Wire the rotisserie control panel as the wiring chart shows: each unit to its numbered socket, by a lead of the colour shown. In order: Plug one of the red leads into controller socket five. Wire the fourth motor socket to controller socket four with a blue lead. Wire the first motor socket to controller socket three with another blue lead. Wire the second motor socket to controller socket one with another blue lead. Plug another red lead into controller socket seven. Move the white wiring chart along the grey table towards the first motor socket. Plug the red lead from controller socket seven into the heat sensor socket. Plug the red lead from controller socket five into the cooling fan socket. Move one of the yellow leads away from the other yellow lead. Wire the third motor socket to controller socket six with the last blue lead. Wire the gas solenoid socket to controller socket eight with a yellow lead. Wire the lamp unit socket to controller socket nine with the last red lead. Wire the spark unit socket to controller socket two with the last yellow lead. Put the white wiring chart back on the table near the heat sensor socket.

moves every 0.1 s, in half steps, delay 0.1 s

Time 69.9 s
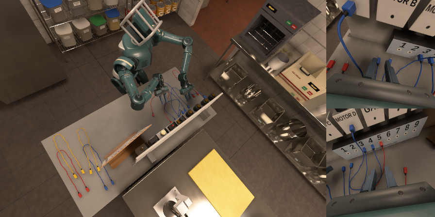C564 R555785390539568438415500447024e501728360 L611795407547569445424500435024e592733510

L505540498
hold
L501502502
hold
L502504499
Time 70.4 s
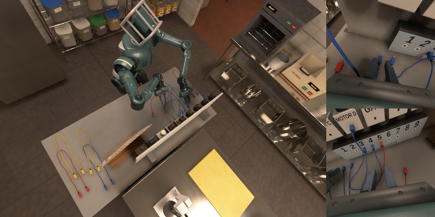C564 R555785391539568438416500447024e500728360 L612802406548568444424500435024e592740507

L511520486
L521536473
L520540476
L513534485
